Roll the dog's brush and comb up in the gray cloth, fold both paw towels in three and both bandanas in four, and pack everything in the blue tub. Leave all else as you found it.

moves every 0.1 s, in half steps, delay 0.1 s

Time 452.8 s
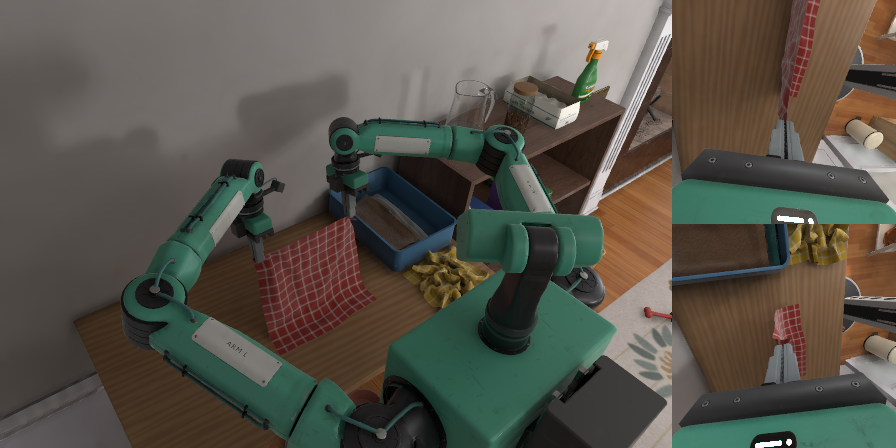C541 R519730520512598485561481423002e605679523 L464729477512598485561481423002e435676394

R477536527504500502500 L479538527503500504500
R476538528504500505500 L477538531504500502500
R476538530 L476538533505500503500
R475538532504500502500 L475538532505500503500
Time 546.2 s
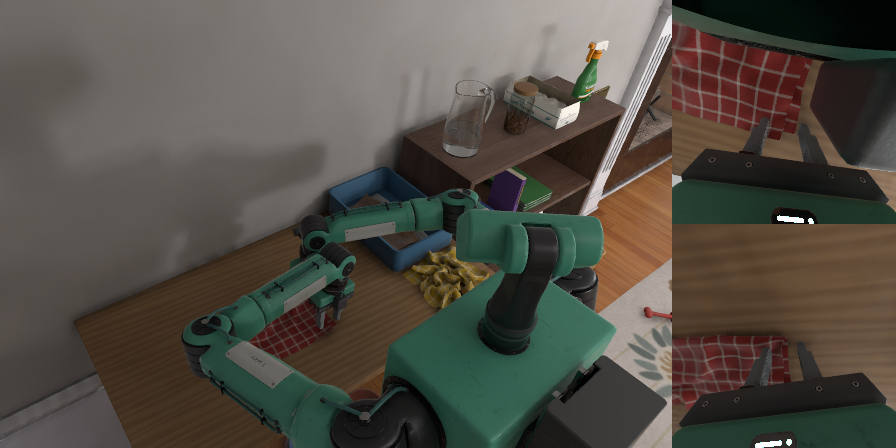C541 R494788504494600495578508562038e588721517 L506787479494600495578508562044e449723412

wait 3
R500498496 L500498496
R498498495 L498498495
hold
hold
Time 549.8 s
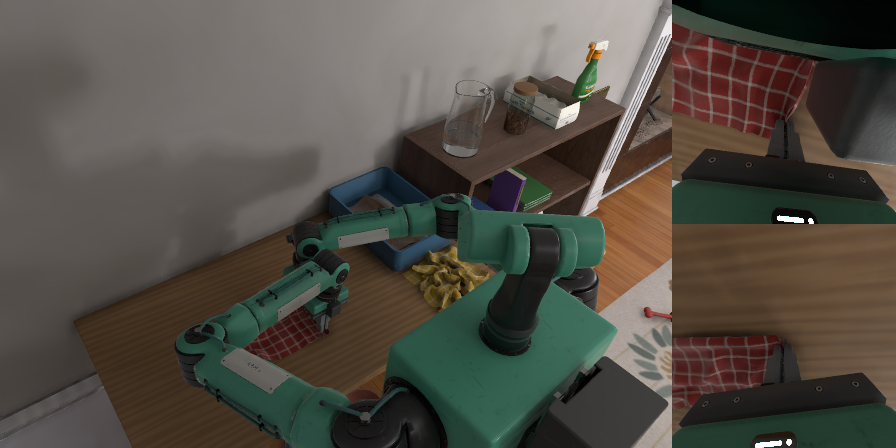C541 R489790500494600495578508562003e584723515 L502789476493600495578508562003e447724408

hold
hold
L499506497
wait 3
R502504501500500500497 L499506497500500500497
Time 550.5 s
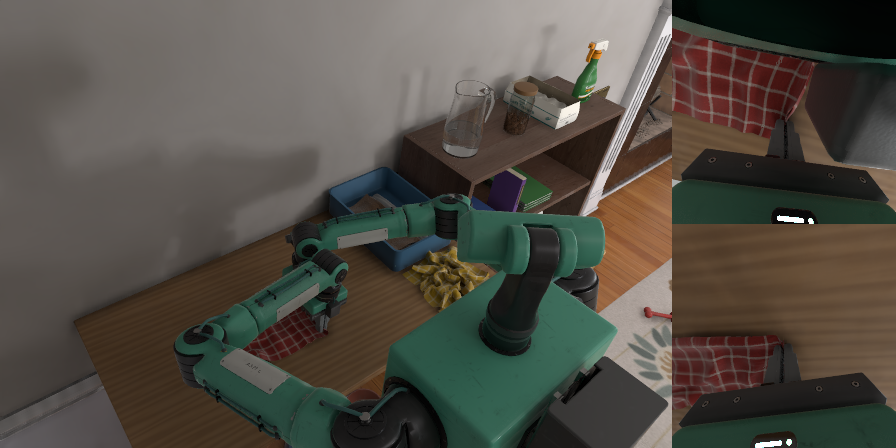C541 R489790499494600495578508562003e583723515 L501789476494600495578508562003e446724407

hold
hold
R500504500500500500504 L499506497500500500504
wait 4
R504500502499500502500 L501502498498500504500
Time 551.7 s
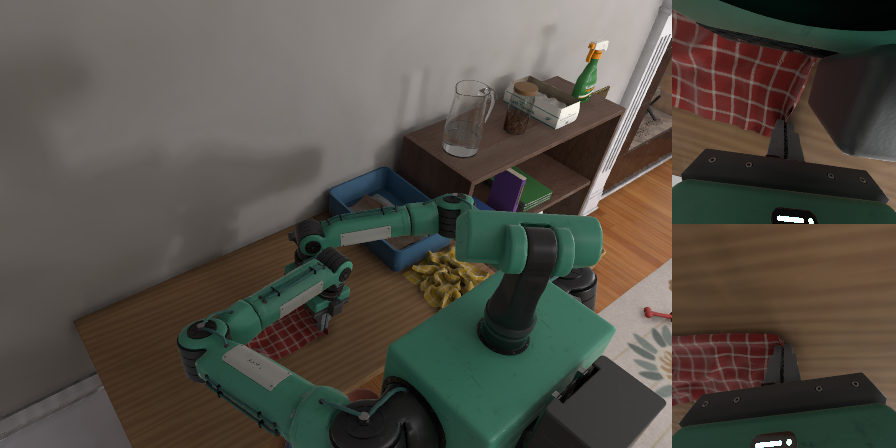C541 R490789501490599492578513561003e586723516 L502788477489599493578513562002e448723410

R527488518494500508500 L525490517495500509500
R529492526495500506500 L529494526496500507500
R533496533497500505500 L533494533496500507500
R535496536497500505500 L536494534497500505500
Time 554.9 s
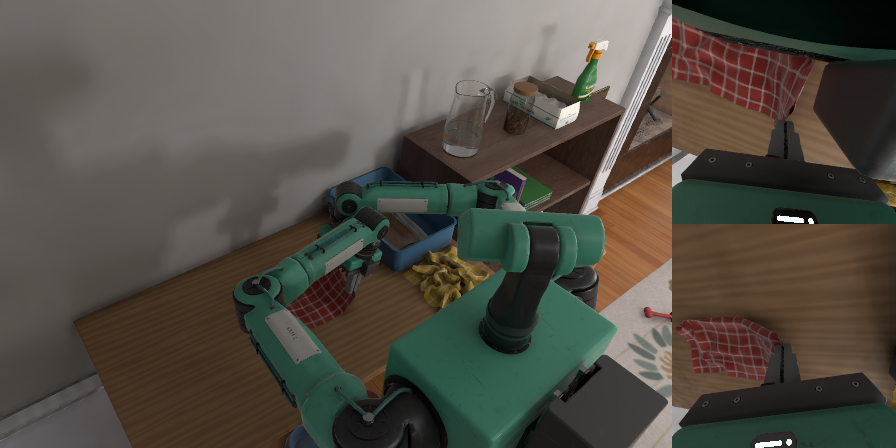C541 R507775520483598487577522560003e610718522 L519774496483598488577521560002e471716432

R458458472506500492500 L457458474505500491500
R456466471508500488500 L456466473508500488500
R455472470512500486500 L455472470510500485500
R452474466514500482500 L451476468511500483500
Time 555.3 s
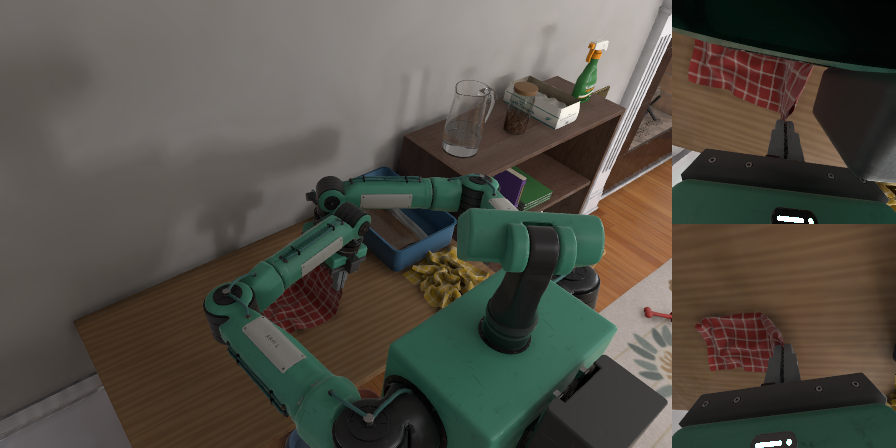C541 R499767515490599492578513561003e599713522 L510766491490599493578512561002e459713424

R450478465514500482500 L449480467511500483500
R449486467515500483500 L449486467514500482500
R451492468515500483500e409476467 L448492469514500482500
R451500468515500483500 L450500470514500482500
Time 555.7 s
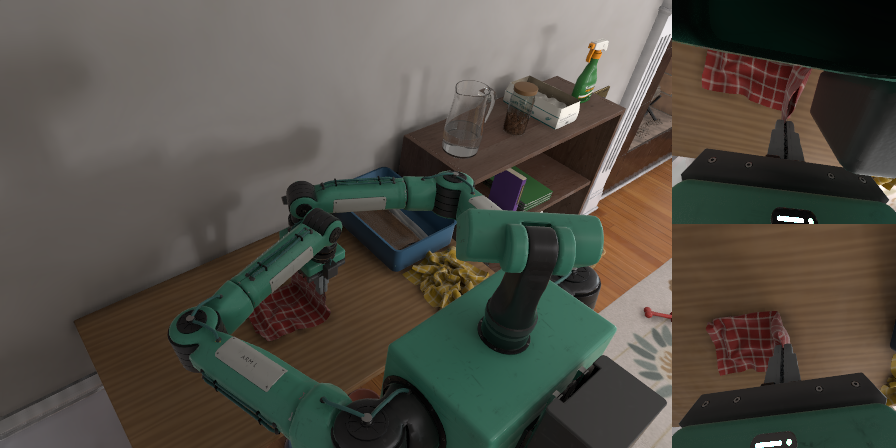C541 R488763508503600502578497562003e581708517 L500763484503600503579496562002e445715410

R451506468514500482500 L451508468515500480500e453520422
R454514467515500480500 L453514469515500480500
R456518468515500480500 L454518472514500482500
R467516476512500486500 L466518478509500487500
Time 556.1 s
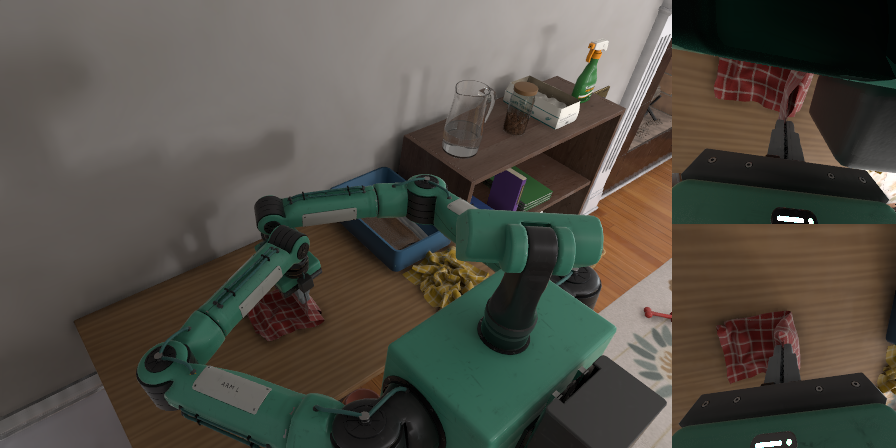C541 R478765501516598512577479561002e563704508 L489765478516598513577479560002e435719392

R480510485508500493500 L480512487506500492500
R494504495 L494506495
L501500498501500498500
hold
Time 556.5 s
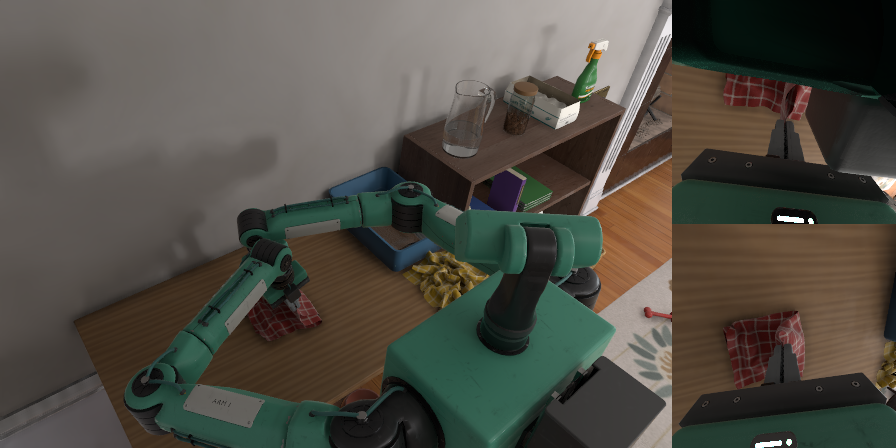C541 R473768499521596517576472559002e554705500 L485767475522596517576472559002e432723383

hold
hold
hold
R504500500 L506498501
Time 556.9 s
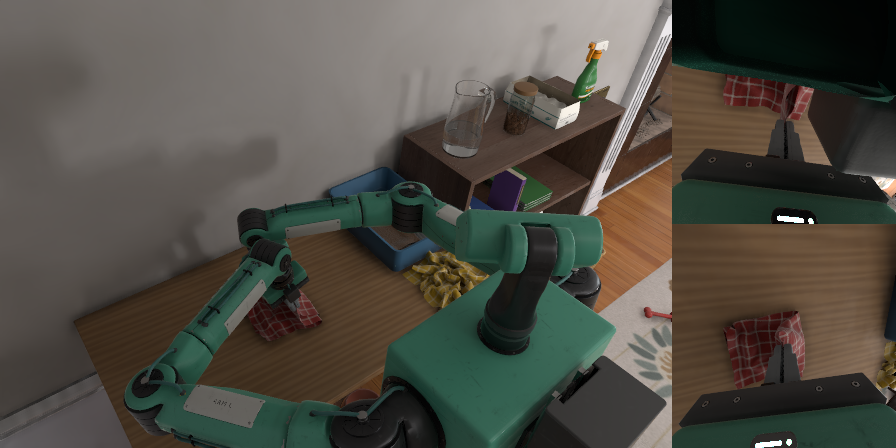C541 R473768499521596517576473560002e554705500 L485767475522596517576472559002e432723383

hold
hold
hold
hold
R496502498501500498500 L497502496
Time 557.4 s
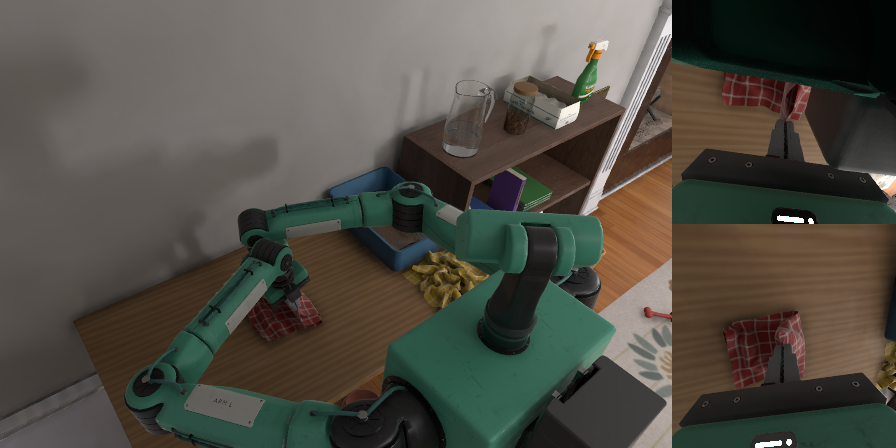C541 R473768499521596517576473560002e554705500 L485767475522596517576472559002e432723383

R489506495502500496500 L489506495503500499500
R479514489505500496500 L479512489505498496500
R472518485505500496500 L472518485504498493500
R471522483505498496500 L472522485504500493500
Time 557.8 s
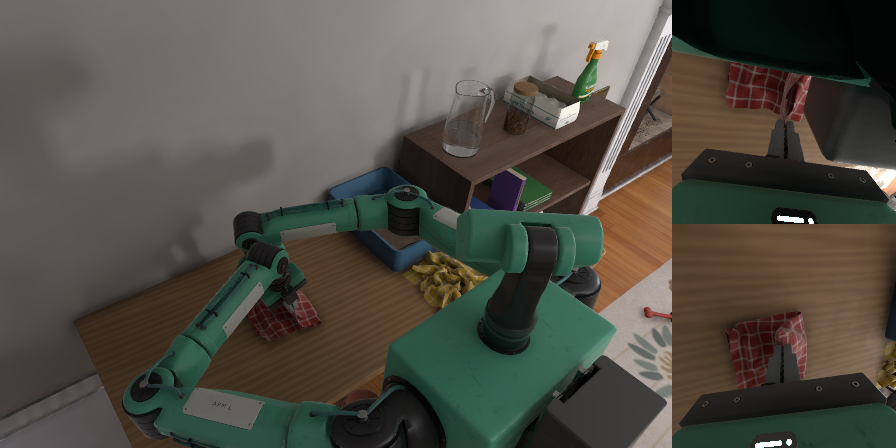C541 R471770498523595518575470559002e550706497 L482769474523595519575470559002e431724380

R473524486505498494500 L473524486505500496500
R475526487505500494500 L475526487505500496500
R478526486505500496500 L477526488505500496500
R480528487505500496500 L480528487505500496500
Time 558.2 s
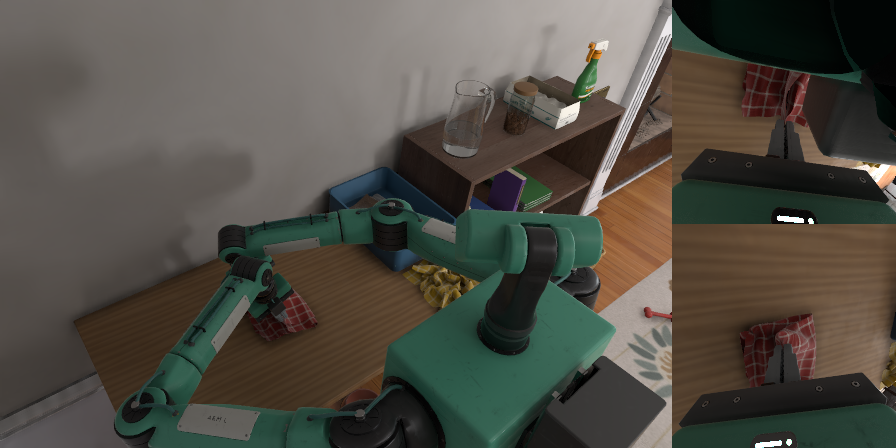C541 R464775495528594521573465558002e541709487 L476774471527594522573465558002e430727372

R481530488505500496500 L481528488505500496500
R482532486505500496500 L483532489
R486532488 L483532489502500496500
R490526493503500499500 L490526493
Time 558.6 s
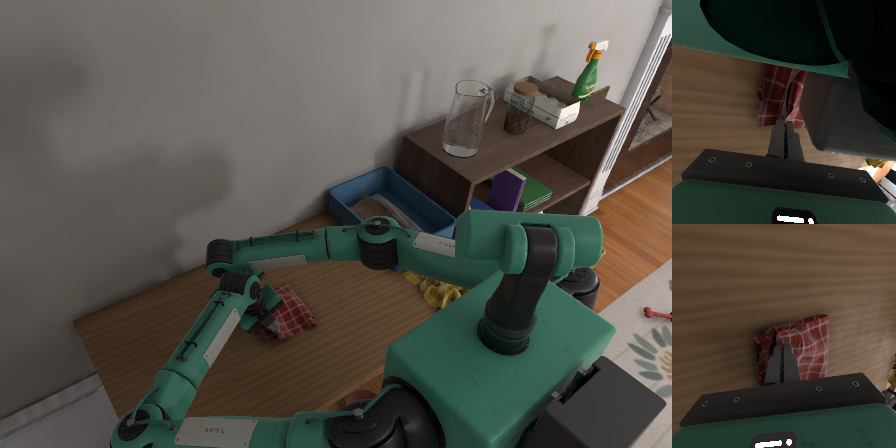C541 R460782492531592524572461557002e534713475 L471781469530592524572461557002e429730366

R497516496 L493516496503500499500
R502504496
hold
R505498498
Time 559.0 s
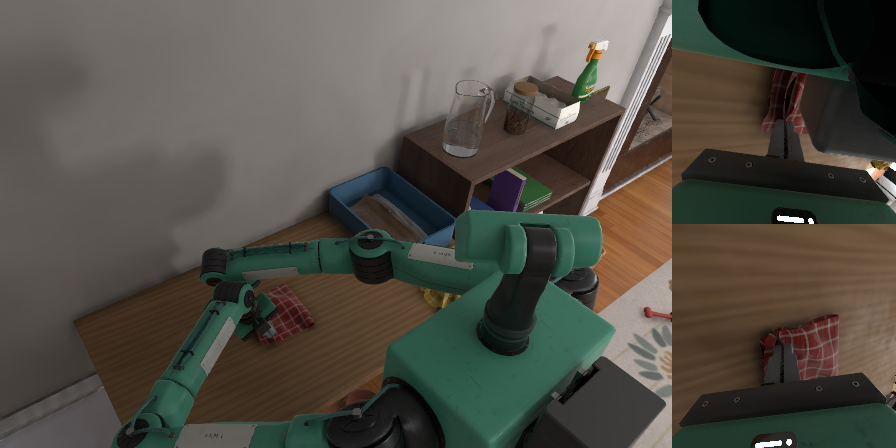C541 R458786491532591525572460557002e531715469 L469785468531591525572459557002e430732364

hold
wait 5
R505496498500500500513 L503498499500500500513
hold
hold
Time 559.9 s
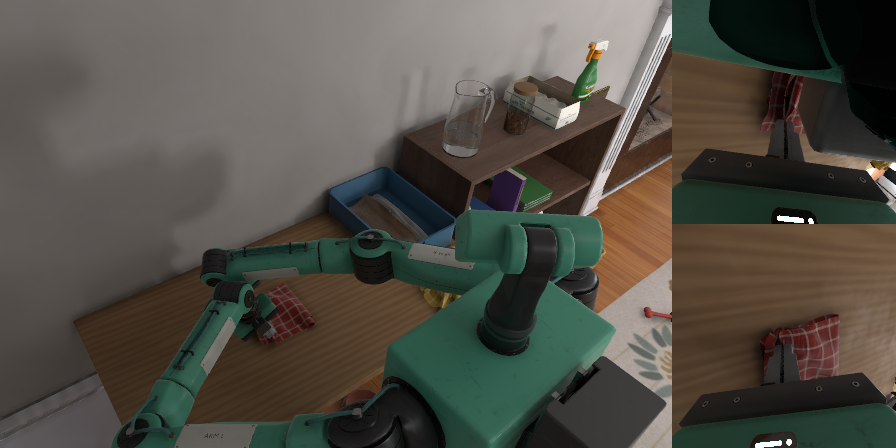C541 R458786491532591525572460557005e531715469 L469785468531591525572460557009e430732364

hold
hold
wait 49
R500498496498500504500 L498498495496500503500e497490505
R494498490496500507500 L491498491494500508500
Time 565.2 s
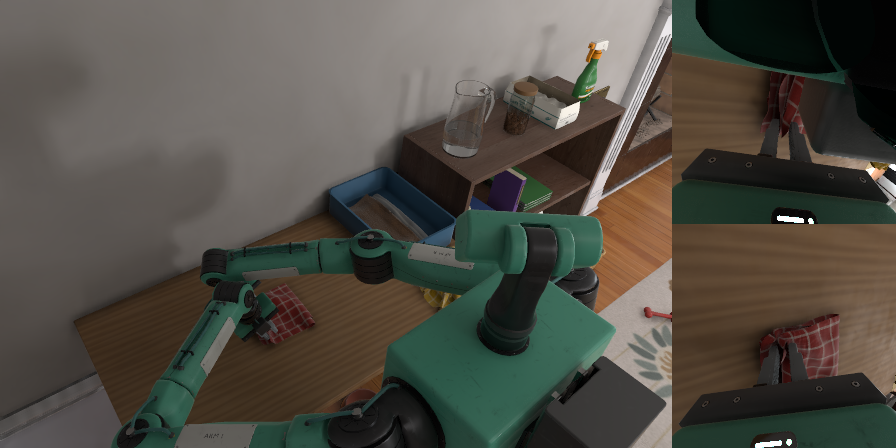C541 R458786491532592525572460557015e531715469 L469785468531592525572460557015e430732364

R488494485492500512500 L482494486491500513500
R483488480487500516500 L480490483488500514500
R484478483486500518500 L482480482487500516500
R490468488488500519500e516482540 L489468487486500518500
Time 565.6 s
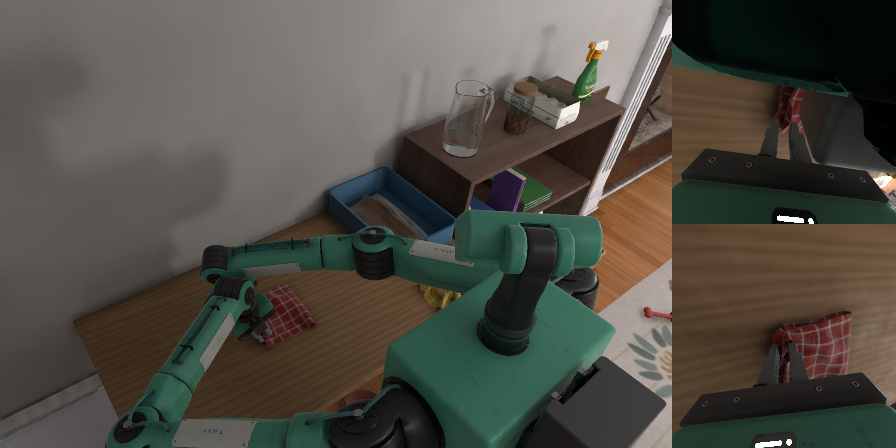C541 R454785488524595518575470559015e532715471 L465784464523595518575470559015e428729365

R502452496489500517500 L500454496487500516500
R513442502488500514510 L510442503488500514510
R520440508488500514500 L519440507488500514500
R528446512488500514515 L528446512488500514515
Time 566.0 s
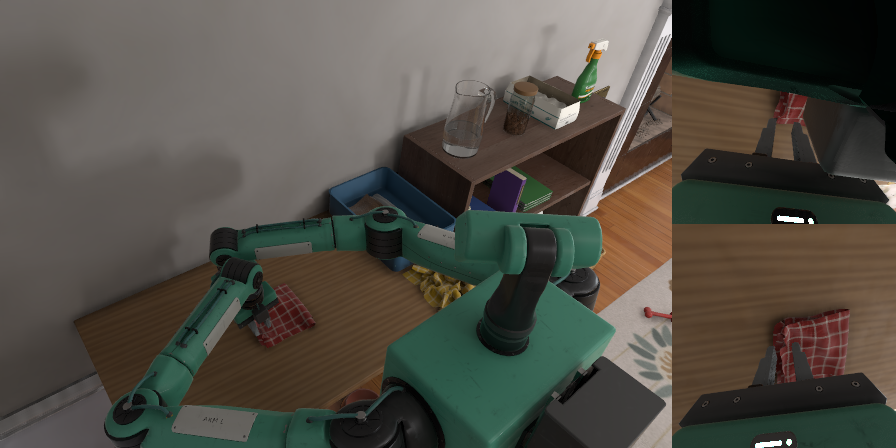C541 R453777487514598511577482561024e539710483 L465776464514598511577483561024e428723370

R538450522488500514500 L539452520490500515500
R547454526488500514505 L546456528490500515505
R544466525490500511500 L541466526492500512500e521474565
R531478518495500506500 L529478517494500508500
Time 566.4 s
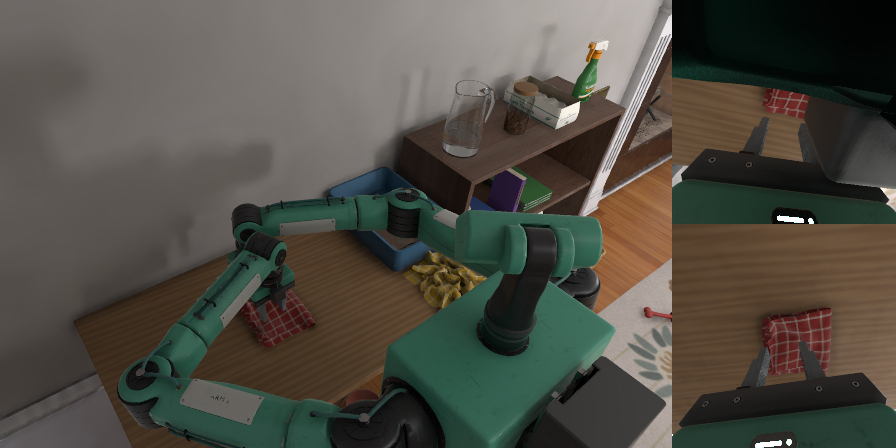C541 R461765492502600502578497562044e551707498 L473765469502600502578497562044e430717383

R515490506496500503500 L515490506
L504496500
hold
hold
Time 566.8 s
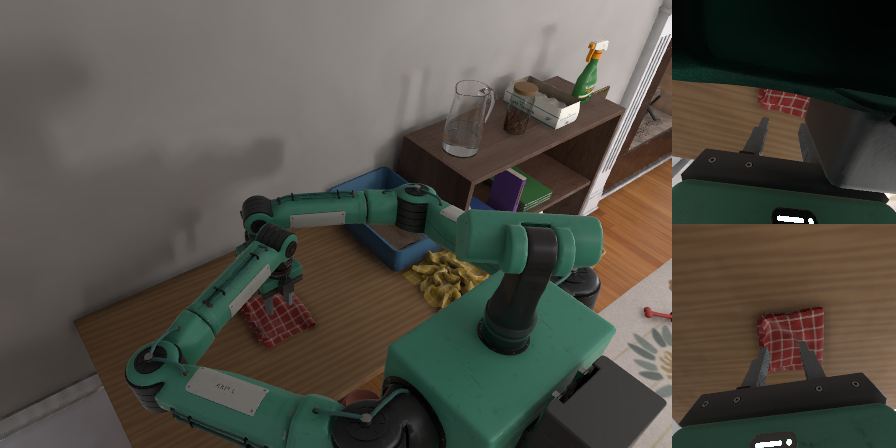C541 R464764493500600500578500562044e557707503 L475763470500600500578500562044e432714389

hold
hold
R502498501
hold
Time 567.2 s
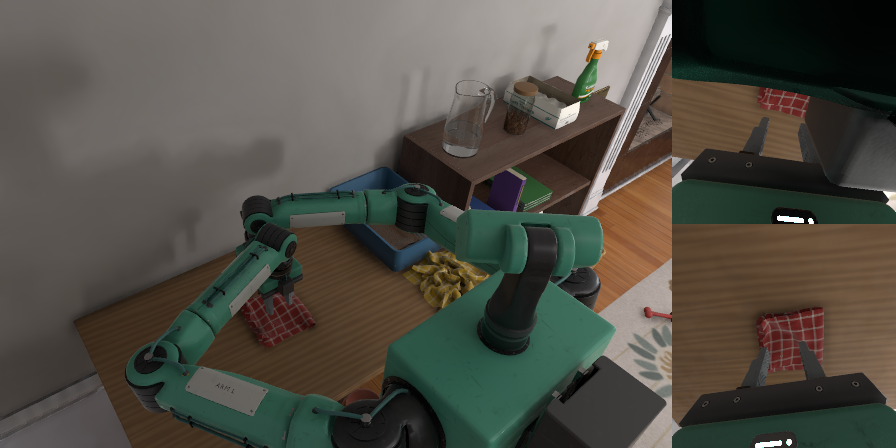C541 R464764494500600500579500562044e557707502 L475763471500600500578500562044e432714389

hold
hold
R514506512 L519506512499500502500
R529516526498500504500e526508520 L534516526498500504500
R547530544497500505500e549516532 L551530544495500504500
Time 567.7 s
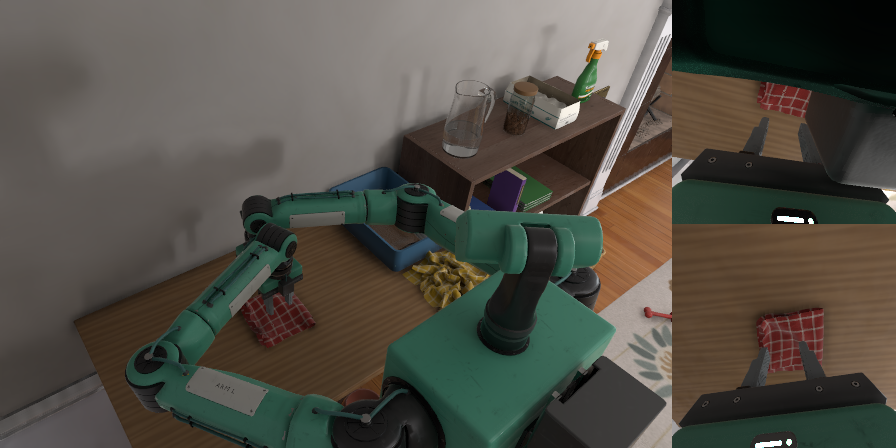C541 R464764494500600500578500562044e557707503 L476763471500600500578500562044e433715390

R556538553496498507500e560524536 L562540554495500504500
R553544550495498506500 L559544551496502507500
R541544539495500506500 L545544539496502507500
R523544521495500504500 L525544522497500505500
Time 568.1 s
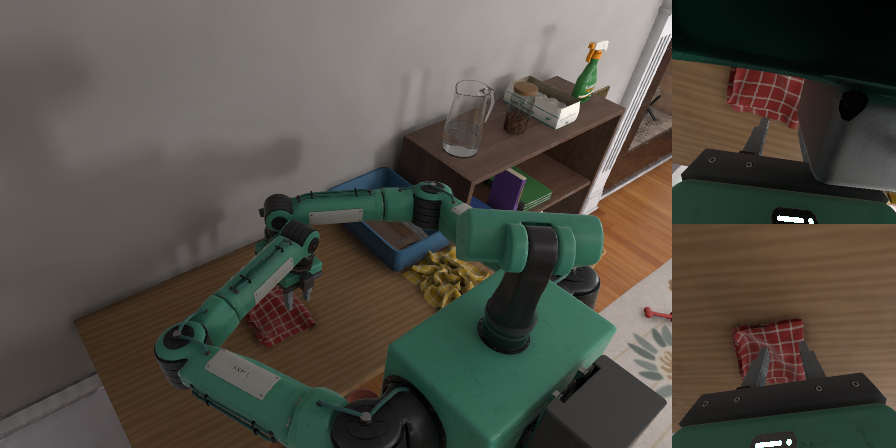C541 R474772505496600497578505563044e569712510 L487771482496600496578505562044e442718404

R510544507497500505500 L512544508498500504500
R501544498498500504500 L503544499498500504500
R499542497498500504500 L500542496
R499530497 L497532496
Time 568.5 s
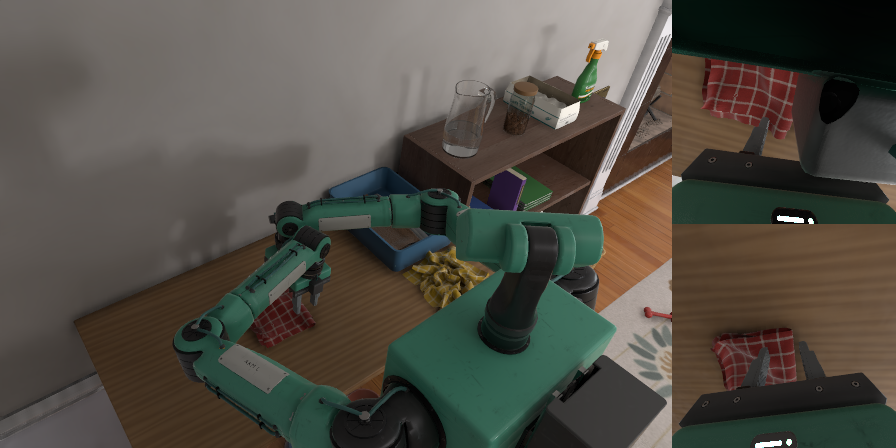C541 R477782508493600494578509562044e574718512 L491781485493600494578510562044e447722409

R499520497 L497518496501500503500
L499508497
L501502498500500500500
L501498498
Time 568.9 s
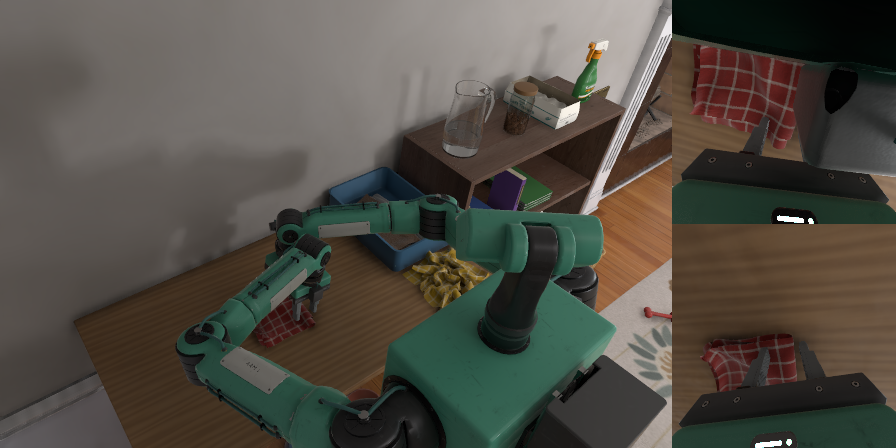C541 R477787508492599494578510562044e574721511 L490786485492599493578511561044e448725409

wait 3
R501498498
R499498497
L499498497
hold
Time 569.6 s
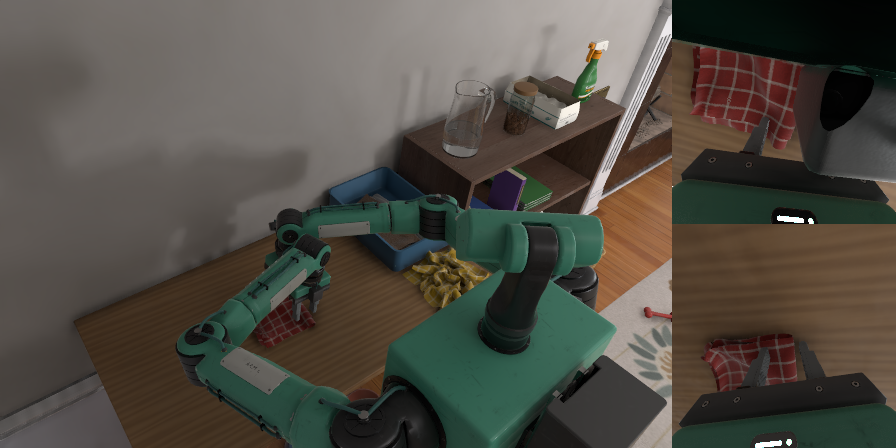C541 R477787508492599494578510562044e573721511 L490786485492599493578510562044e448725408

L501498498
hold
R501500498 L501500498
R501502498 L501502498
R501504498 L501506498
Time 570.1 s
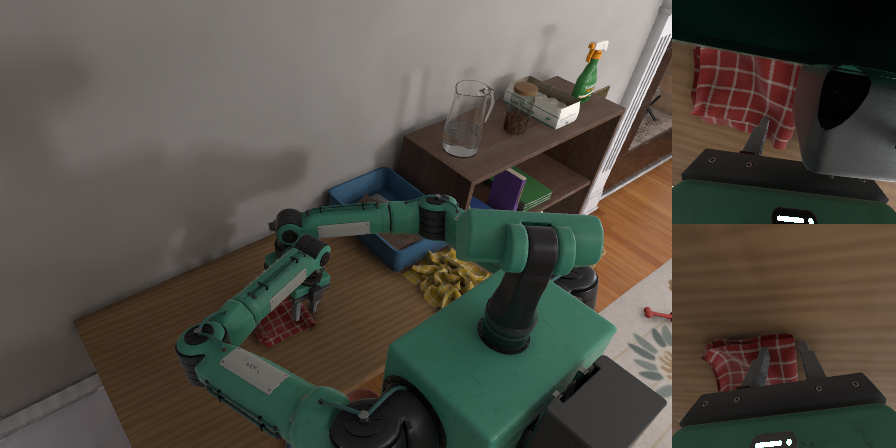C541 R477787508492599494578510562044e573721511 L490786485492599493578510562044e447725408

R501506498 L501506498
R502506496 L501506498
R502506496 L501506498
R501506498 L501506498
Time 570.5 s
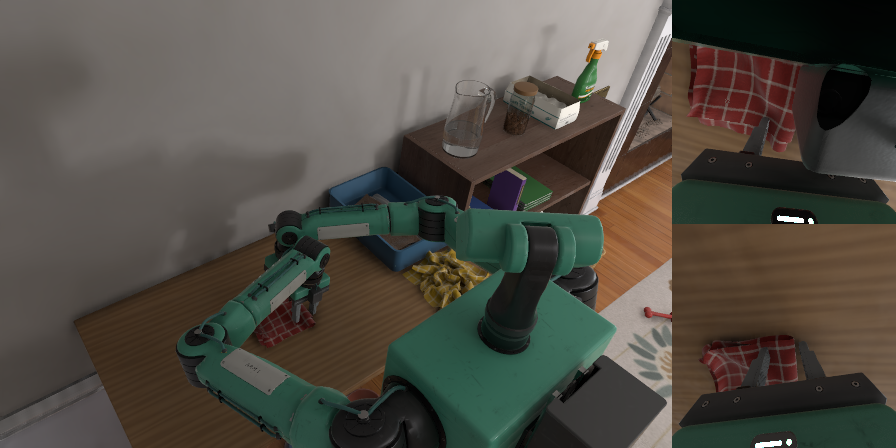C541 R476789507492599494577510562044e573722510 L490788485492599493578510562044e448726408

R501506498 L499506497
R499506497 L499506497
R499506497 L499508497
R499508497500500500495 L499506497499500502495
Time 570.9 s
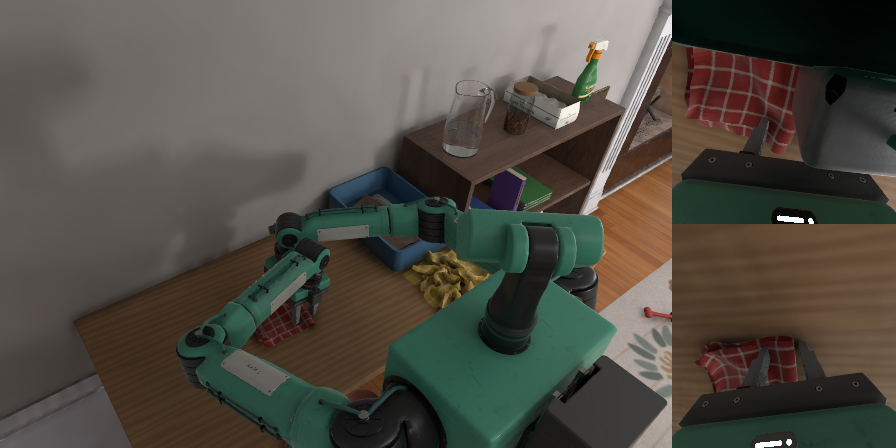C541 R476790507492599494578510562044e573722510 L490789485492599494578510562044e448726408

R497508496 L496506494
R496506494499500502495 L495506493497500501493
R493506492499500502500 L493506492
R493504492499500502493 L493506492
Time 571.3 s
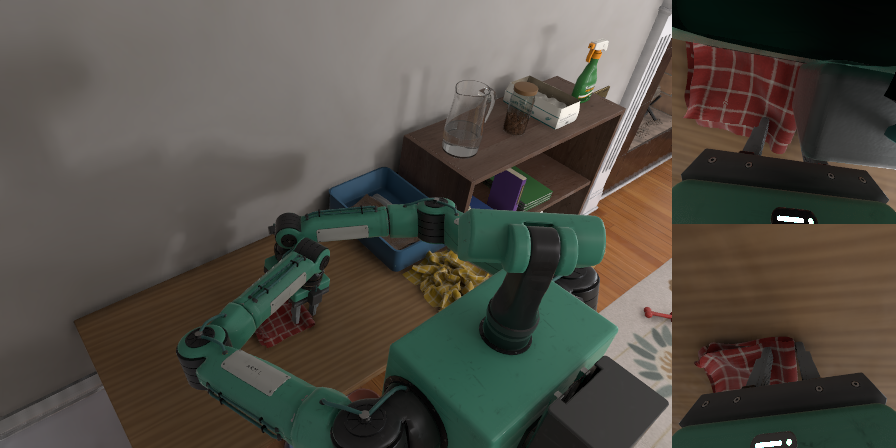C541 R476790507492600494578510562035e572722509 L490789485492600494578510562044e447726408

R491504491 L491506491499500502500
R491504491499500502494 L489504490499500502493
R489502490 L488506489
R491502491499500502494 L489504490496500503493
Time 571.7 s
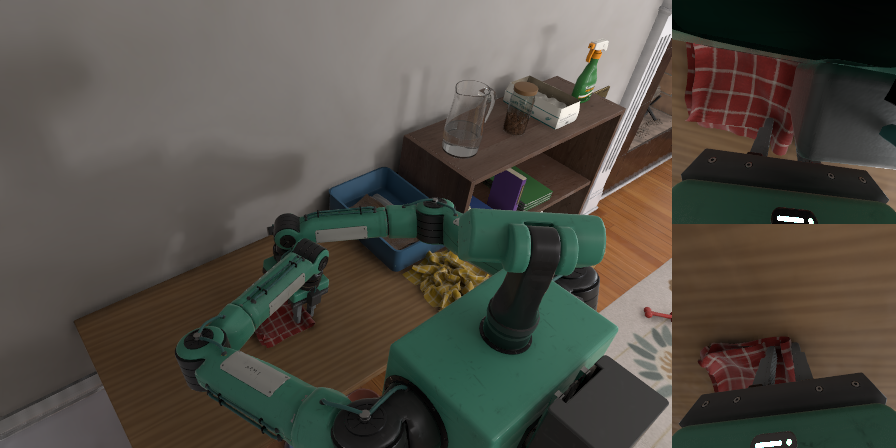C541 R476790507492600494578509562024e571723509 L489789484493600495578509561031e447727407

R493504492 L488504489
R493502492499500502494 L489504490499498502493
R491504491 L489506490
R493502492499500502496 L491504491499500502493
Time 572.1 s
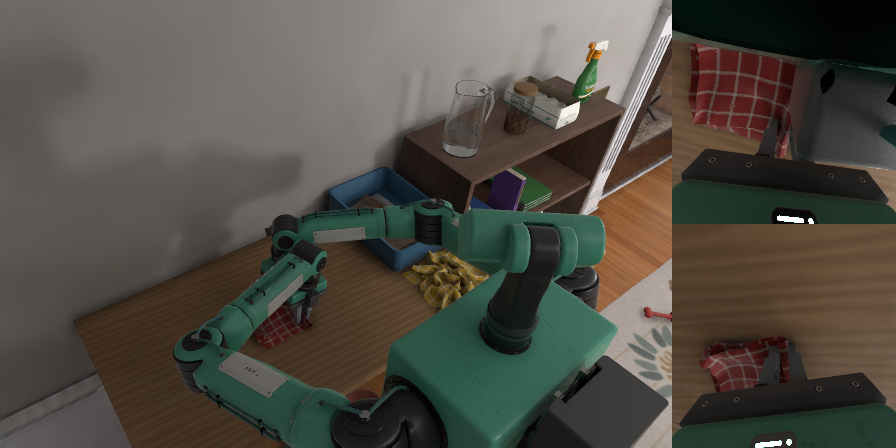C541 R474790506492600494578510562014e570723508 L488789483492600494578510561019e446726406

R493504492 L491506491
R493504492500500500496 L492506494499500502495
R493502492 L493504492
R495502493499500502496 L492506494498500499497
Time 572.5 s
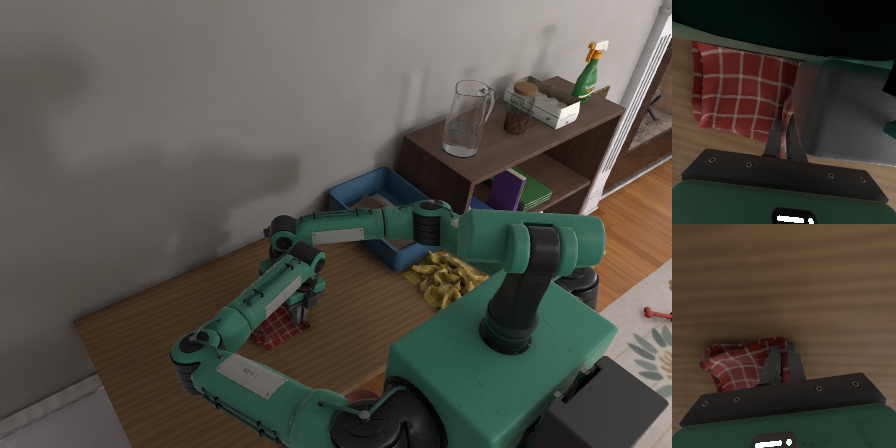C541 R473790505492600494577510562012e569723507 L487789482492599494578510561007e445726405

R497504496
L499504497500500500500
hold
L499506497500500500497
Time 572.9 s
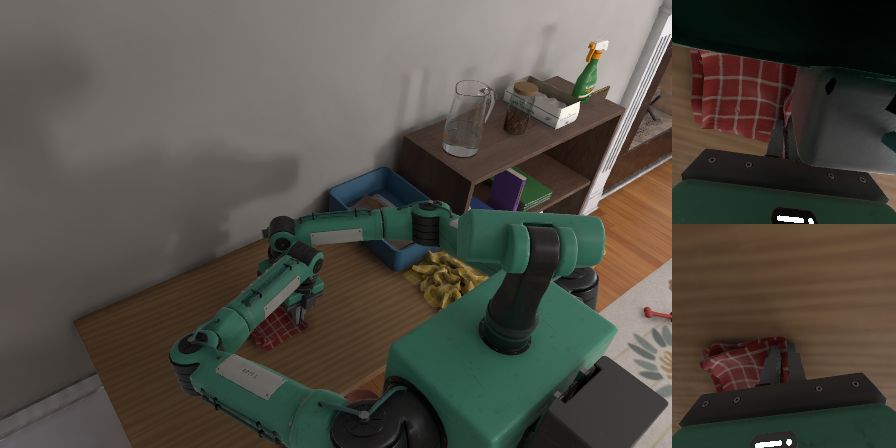C541 R472790504492599494577510563012e569723507 L486789481492599493578511561004e445726404

L499506497500500500504
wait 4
R499502497500502500500 L499504497
R499500497
R499494497 L499498497500498500500
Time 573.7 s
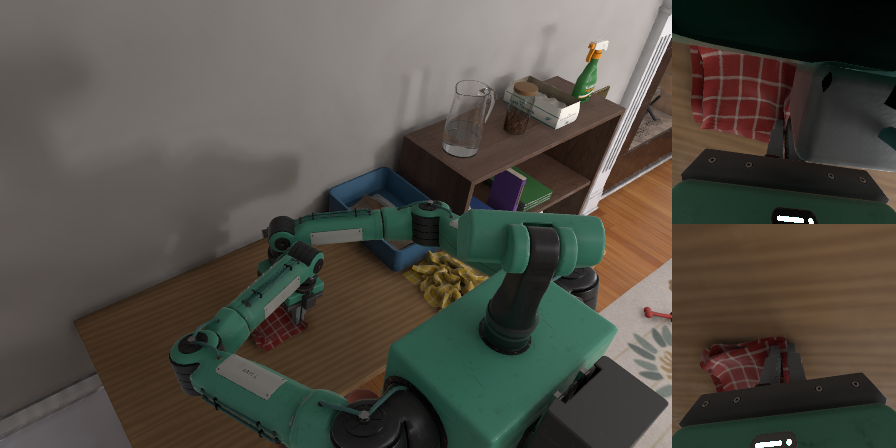C541 R472790504492599494578510562012e569723507 L486789481492599493578511561004e445726404

R499486497 L497492496
R499476497500502500500 L498482495
R498468495 L496472494501500498500
R495462493 L493462492
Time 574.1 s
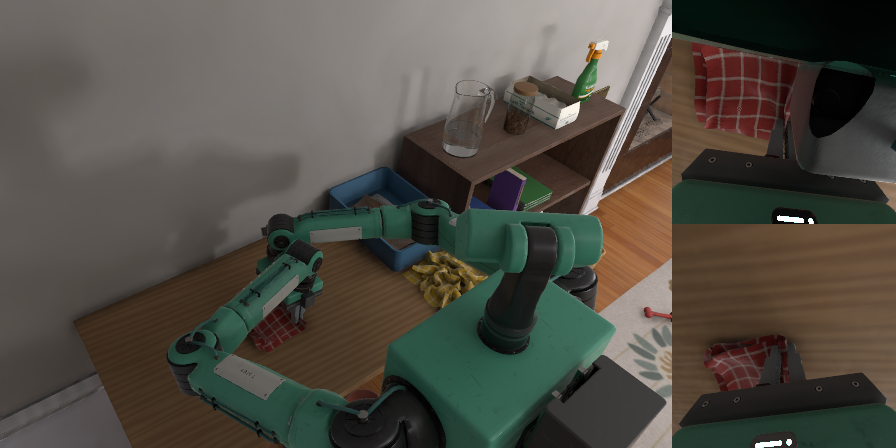C541 R472788504492599494578510561011e569722507 L485787481492599493578511562004e444726404

R493458492503500499500 L491460491501500498500
R493464492 L493466492
R496476494501500498500 L496476494501500498500
R499488497 L499486497
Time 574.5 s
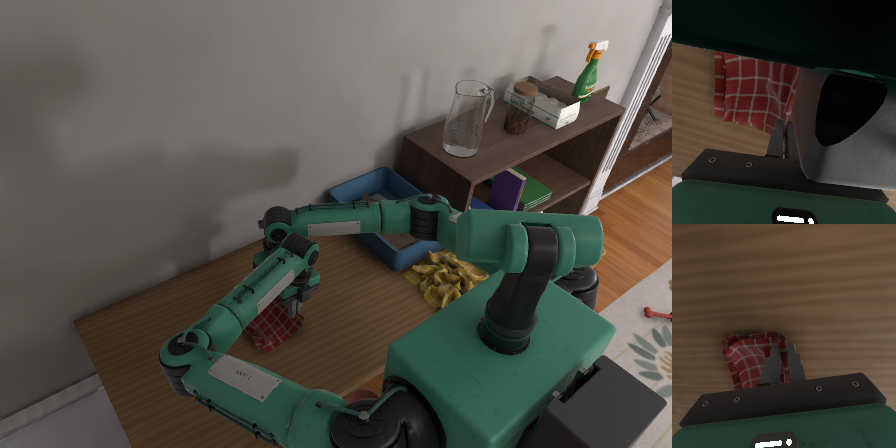C541 R470780502492600495578509561011e567718508 L483780479493600494578509562004e442723402

hold
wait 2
L501498498
R501496498
R498490495 L497490496
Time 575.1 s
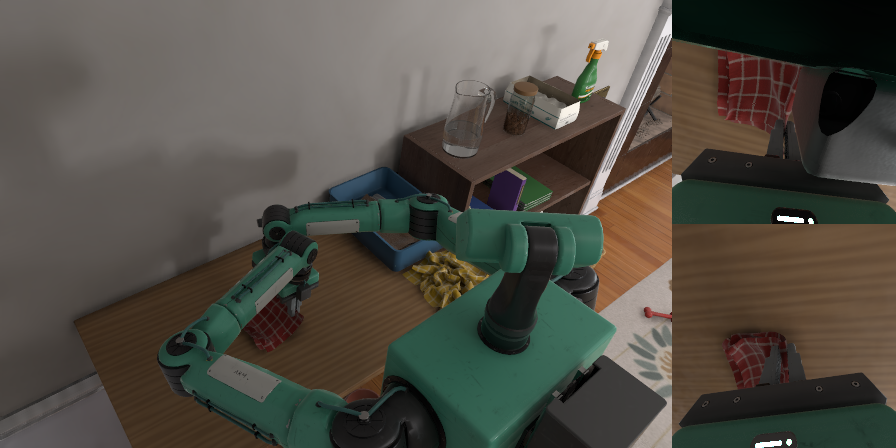C541 R470779502493600495578509561011e566718507 L483779479494600494578509562004e441722401

R495482493501500498500 L495482493
R490470488 L490470488503500499500
R487460486504500497500 L487460486504500497500
R487454486504498497500 L486454488
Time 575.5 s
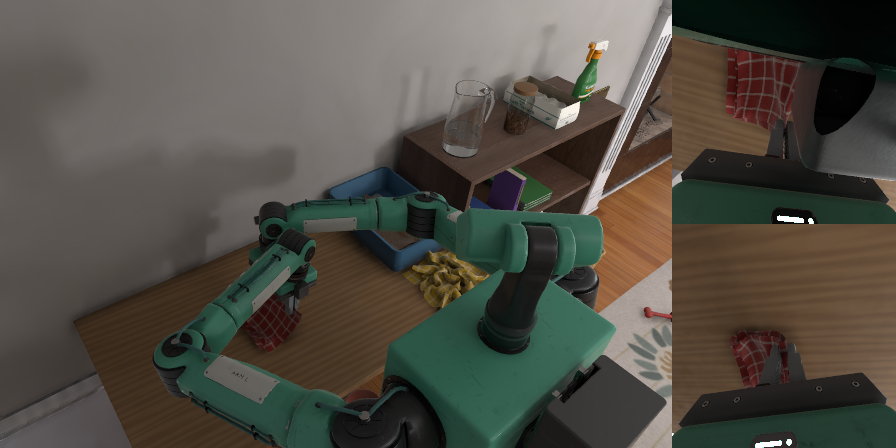C541 R468775501494600495579508561011e565716507 L481774478494600496578508562004e440721400

R489450487502498496500 L489450490502500496500
R493448492502500496500 L492448494505500498500e486474488
R495446493503500495500 L494446495507500499500e486472488
R496442494503500495500 L496444495506500501500
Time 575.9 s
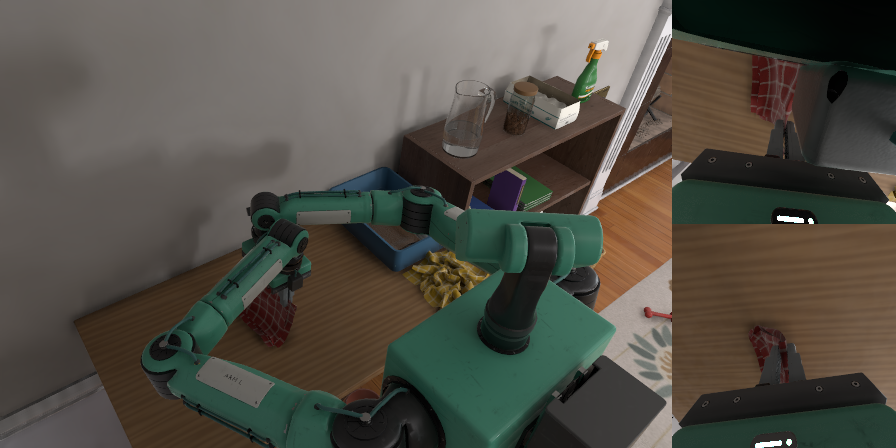C541 R465765499496600497578505562011e561711505 L479764476496600499578504562004e436716396

R497440496501500494500e479460489 L496440495507500499500
R498440499501500494500 L497440496509500500500
R500440500503500495500 L500440500509500500500
R507440508502500496500 L507440508506500501500
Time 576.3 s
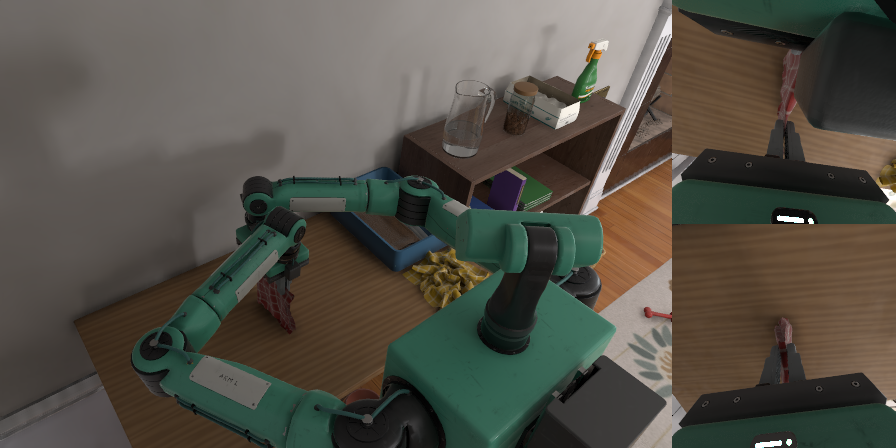C541 R464754498500600498578501562011e557702503 L478753476496600504578501562004e434711394

R514438521502500496500 L515438519506500501500
R522440532 L524440532506500501500
R527442539500500496500 L528442541506500501500
R530450542500500496500 L532450543506500501500
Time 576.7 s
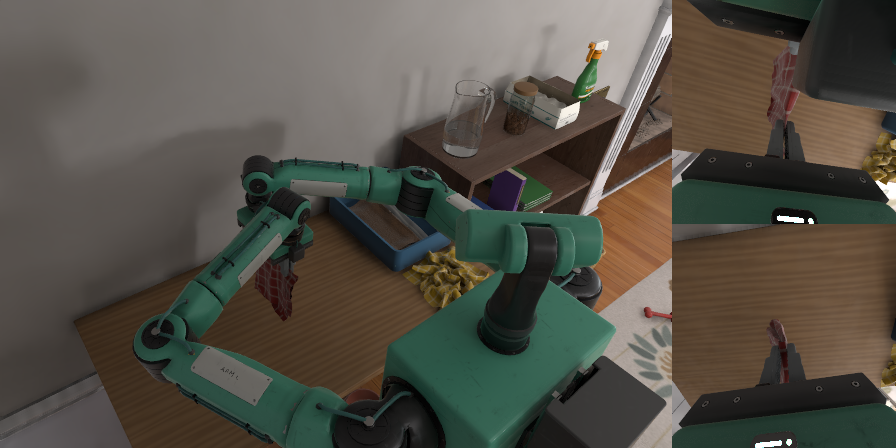C541 R467740503503600499578498562011e557696504 L480739481495599509578498562004e435705397

R530460542502500496500 L533458544507500499500e527474543
R533468544502500496500e517478511 L535468545505500498500
R537472546503500495500 L537472546505500498500
R540476550505500496500 L541478551506500496500
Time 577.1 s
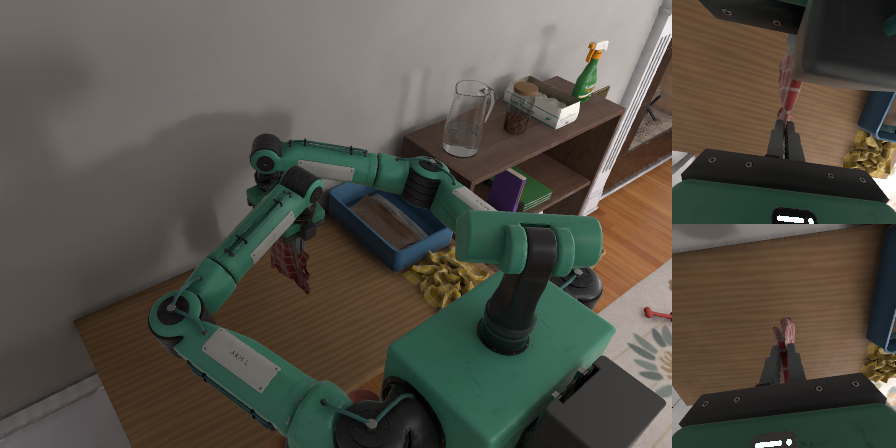C541 R473732513506600500578495562011e561691506 L487731491496599513578495562004e440699406

R541484551505500496500 L541484551506500496500
R534488540502500496500 L533488542
R521494524 L523494525503500499500
R509498509 L511496510
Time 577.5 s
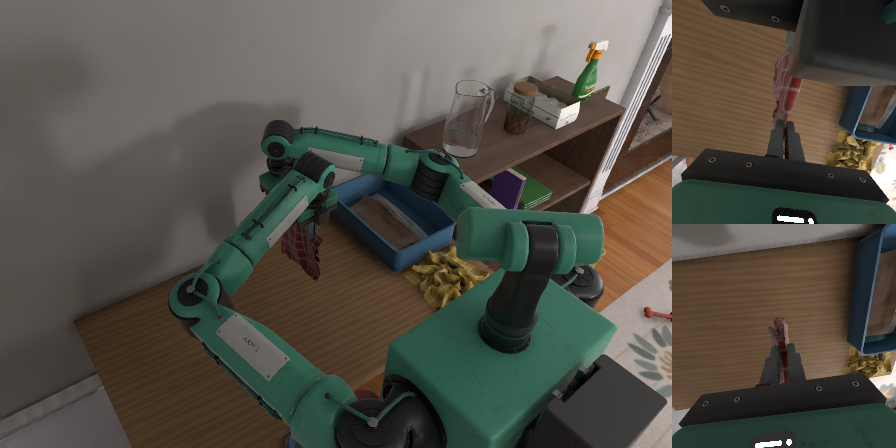C541 R480729523509600502578492562011e566688510 L494729501497599516578492562004e447697415

hold
R502498496
hold
hold
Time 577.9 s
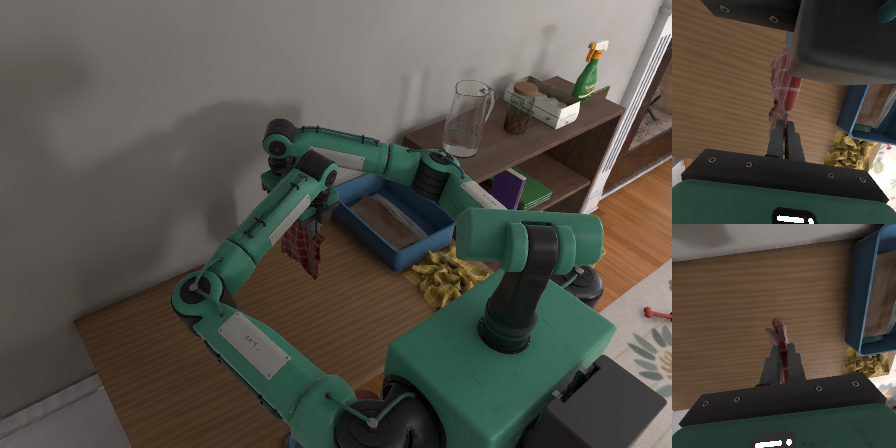C541 R481729523509600502578491562011e567688510 L495728501498599516578492562004e449697416

hold
hold
hold
hold
